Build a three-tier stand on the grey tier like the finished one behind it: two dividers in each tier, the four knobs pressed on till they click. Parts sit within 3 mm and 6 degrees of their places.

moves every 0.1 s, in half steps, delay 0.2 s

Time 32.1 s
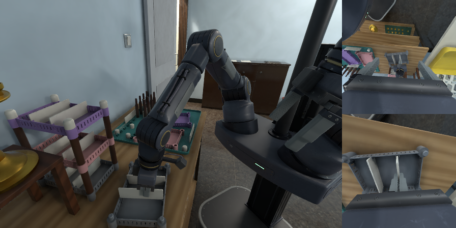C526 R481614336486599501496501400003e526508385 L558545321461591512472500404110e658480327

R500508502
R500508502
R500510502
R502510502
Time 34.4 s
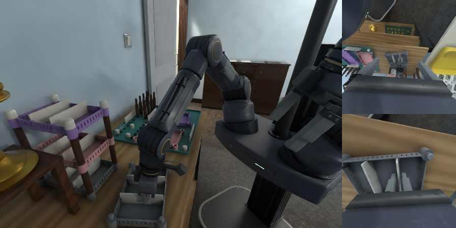C526 R481619336486599501496501400017e526511383 L558545321461591512472500404110e658480327

R500466502
R501452512500500502519
R499452528
R491456561
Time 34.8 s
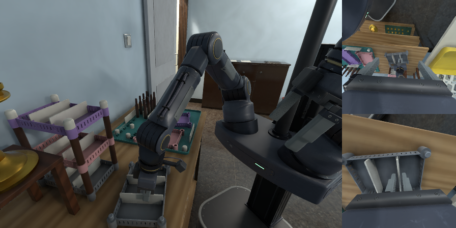C526 R481614337485599501496501400017e527507385 L558545321461591512472500404110e658480327

R485460597500500502500
R482466619498500504500
R478470633500502504500
R480474631500502504500
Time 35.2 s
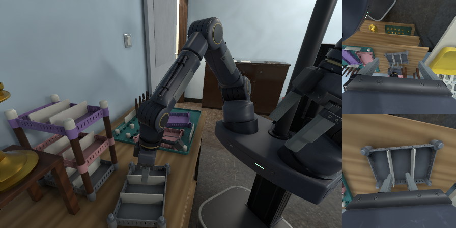C526 R477604359483599501496500400036e528496399 L558545322461591512472500404110e658480327

R478474631500502506500
R480476631500500506500
R480476631502500508500
R478476631502502508500
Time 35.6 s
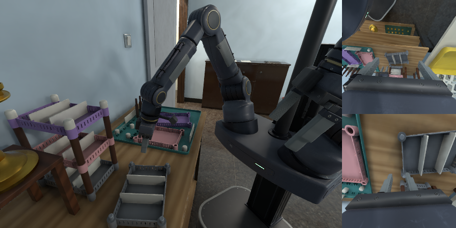C526 R472599385479598501495500400036e530487417 L558545322461591512472500404110e658480327

R478478633500502508500
R478480631500502508500
R478480631500502508500
R480480631500502508500
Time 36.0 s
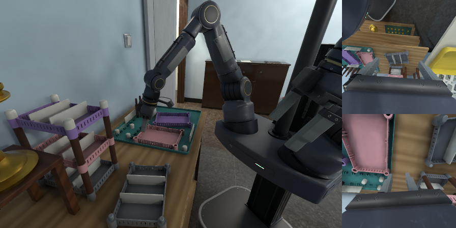C526 R467595414473596501494500400036e534483435 L558545322461591512472500404110e657480327

R478480633502502508500
R478480631502500508500
R478480635500500508500
R480482635500502506500
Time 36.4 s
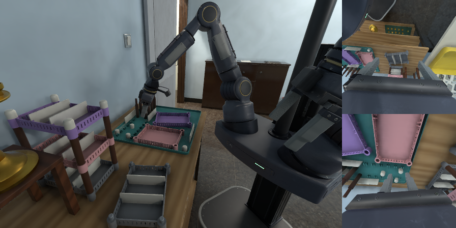C526 R462591443468595502493500400036e538482448 L558545322461591512472500404110e657480327

R480484631500502506500
R478486633
R480490629502500504500
R483496615502500504500
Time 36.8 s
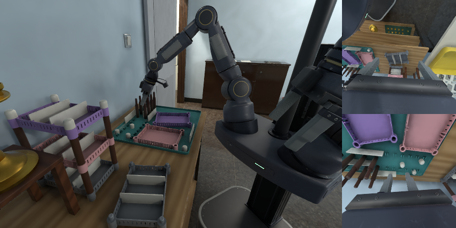C526 R457587472464593502492499400036e539485458 L558545322461591512472500404110e657480327

R488500591
R493506560
R497510530
R500510508
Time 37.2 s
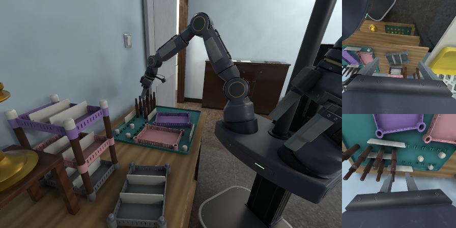C526 R454588493463593503492500400036e535489465 L558545322461591512472500404110e657480327

hold
R502498500
hold
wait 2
R502498498
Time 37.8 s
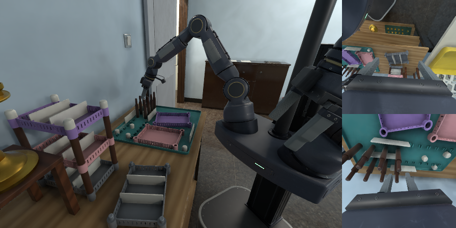C526 R453589494463593503492500400036e534490465 L558545322461591512472500404110e657480327

R504498496
hold
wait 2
R502514500
R502532498
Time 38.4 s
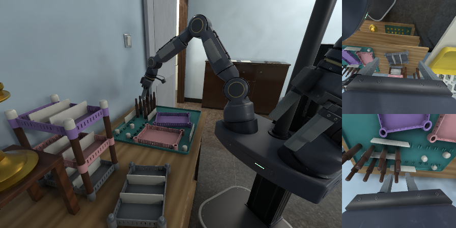C526 R454589494463593503492500400036e534490465 L558545322461591512472500404110e657480327

R504544498
R504548500
R504538500
R504524500500500500464
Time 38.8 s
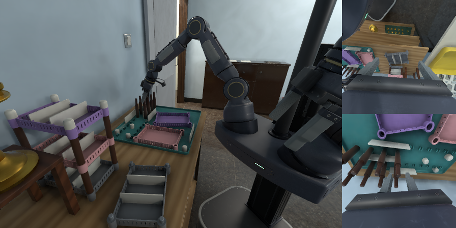C526 R454597493463593503492500400036e531494467 L558545322461591512472500404110e657480327

R502508498
R502500498
hold
hold
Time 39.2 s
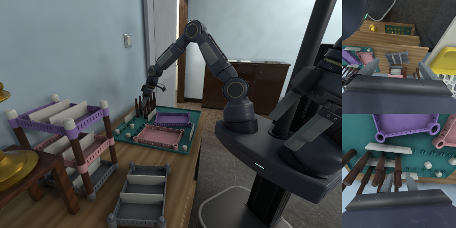C526 R454602493463593503492500400028e529495468 L558545322461591512472500404110e657480327

R502498500
hold
hold
R502474500
R504450498
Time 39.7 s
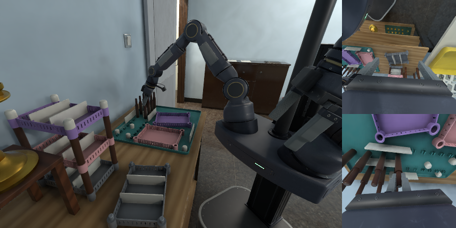C526 R454602493463593503492500400013e529495468 L558545322461591512472500404110e657480327

R509436482
R516436459500498500500
R520444421500496500500
R523456389500494500500
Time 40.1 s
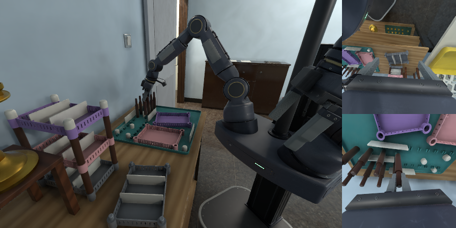C526 R456590489463593503493500400013e536488464 L558545322461591512472500404110e657480327

R522468371500490500500
R520476367500488500500
R514480365498488500500
R511484363498488500500
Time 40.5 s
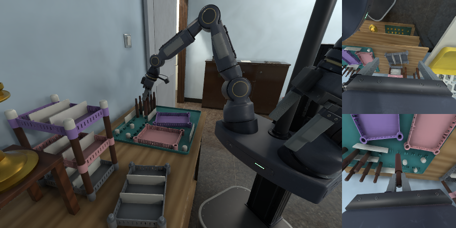C526 R460582463462593501499501400013e545481456 L558545322461591512472500404110e657480327

R509486361500486500500
R507488363500484500500
R506490366500484498500
R503490364498484500500
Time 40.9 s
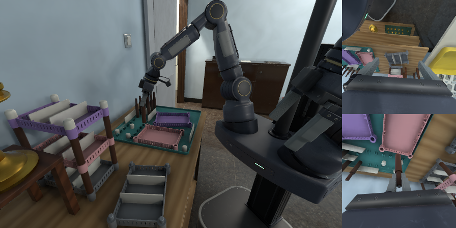C526 R462579432462593497510501401013e546479451 L558545322461591512472500404110e657480327

R504492366498484500500
R501492364500482500500
R499494362500482500500
R497494360498484500500
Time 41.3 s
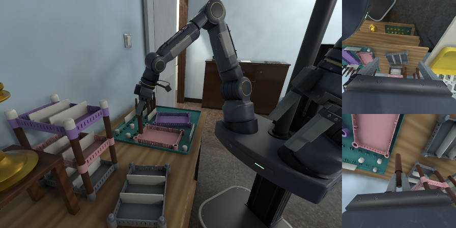C526 R462578403464593492523501403013e540480442 L558545322461591512472500404110e657480327

R495496364498484500500e461520438
R495498364500484500500e461526432
R494500368500486502500
R492500366498486502500
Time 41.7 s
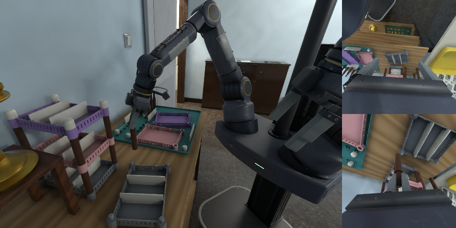C526 R461577372465593488534500406013e531485427 L558545322461591512472500404110e657480327

R489502362498486500500
R488508366500490500500
R486514371500492502500
R486518377498494502500
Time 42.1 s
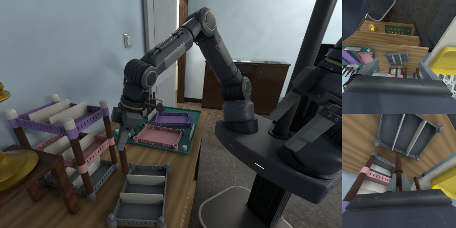C526 R459578342467593485543500410013e524495408 L558545322461591512472500404110e658480327

R487526404498496502500
R489530436
R492526468
R498518492
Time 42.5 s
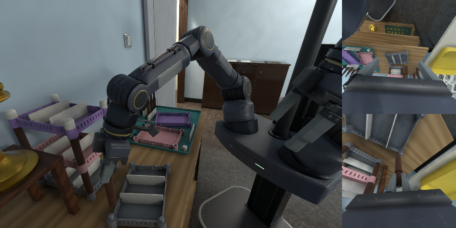C526 R456584320466593484546501411013e521509391 L558545321461591512472500404110e658480327

hold
R500500504
hold
hold
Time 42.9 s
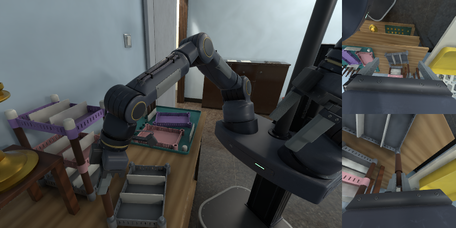C526 R456587318466593483546501411013e520510389 L558545321461591512472500404110e658480327

hold
hold
R500498506
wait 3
R500500502
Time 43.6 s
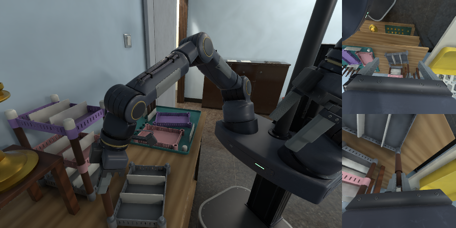C526 R456587319466593483546500411013e520510390 L558545321461591512472500404110e658480327

R500504502500500498500
R502508502
R502510502
R502510502
R500510502
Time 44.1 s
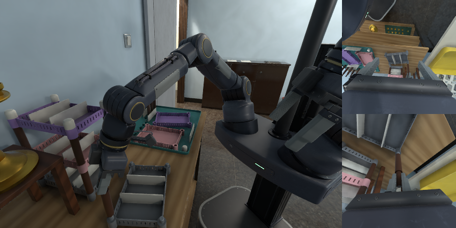C526 R456588319467593483546500411013e520511389 L558545321461591512472500404110e658480327

R500508502
R502508502
R502510502
R502510502
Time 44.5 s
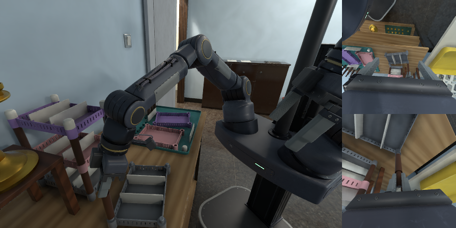C526 R456591319467593483546500411013e519512389 L558545321461591512472500404110e658480327

R502510502
R502510502
R500506502
hold
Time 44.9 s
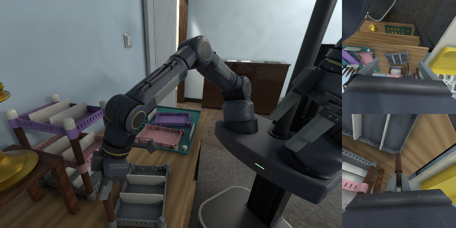C526 R456593319467593483546500411013e519513388 L558545321461591512472500404110e658480327

R500498502
hold
hold
hold
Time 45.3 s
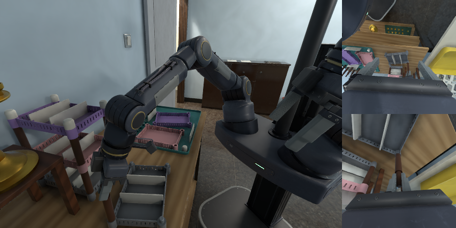C526 R456593319467593483546500411013e519513388 L558545321461591512472500404110e658480327

hold
hold
R502498502500500500515
hold
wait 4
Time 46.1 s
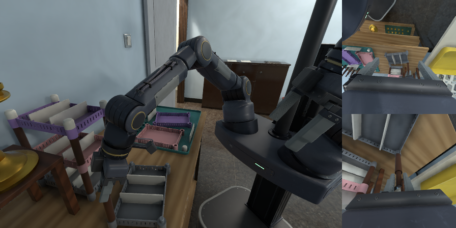C526 R456593319467593483546500411028e519513388 L558545321461591512472500404110e658480327

R502496502
R502478502
R500456502
R500444504
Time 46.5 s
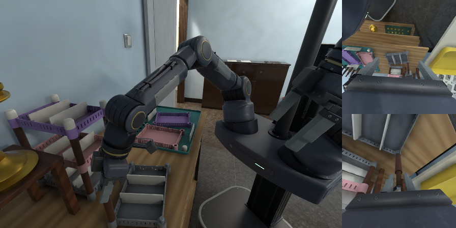C526 R456590319467593483546500411028e519512389 L558545321461591512472500404110e658480327

R501446514
R504462542500504498500
R504482576500512498500
R503498610500522498500
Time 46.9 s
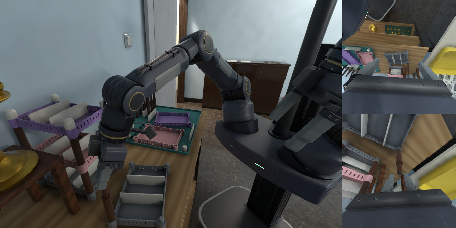C526 R456581322467593483545500411028e521506393 L558545321461591512472500404110e658480327

R506508628502532498500
R506512634502540496500
R507514636502548494500
R509516636502554494500
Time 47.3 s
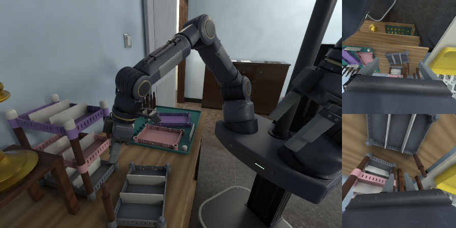C526 R457582349466594492523500403028e525495406 L558545322461591512472500404110e658480327

R509518638502558494500
R508518634500560494500
R509520638500566494500
R510518634500568492500
